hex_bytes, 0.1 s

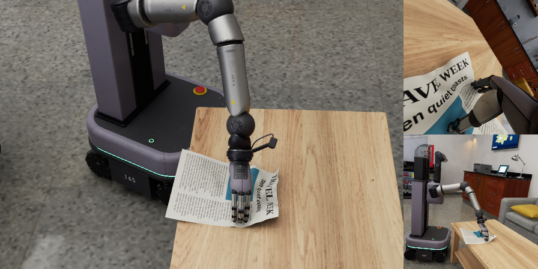R 45 1257 1135, -6 100 -2, -2 -2 -100, 81, tips 13 -8 103, 17 89 104, 3 91 105, -11 91 102. Camera 1699, -3 67 74, 100 5 0

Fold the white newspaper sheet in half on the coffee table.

7FB8077738008008000007FE7EB7FF800800800800800800800800800
